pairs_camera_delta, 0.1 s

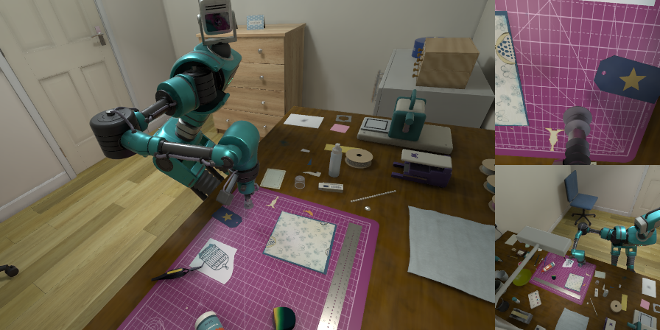R 3 100 623, 10 81 57, -98 -3 21, 40. Camera 496, -9 -81 -58

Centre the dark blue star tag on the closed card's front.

position x=-42 y=-2 z=+11 rotation rx=+0.3 ry=-0.2 rz=+0.1
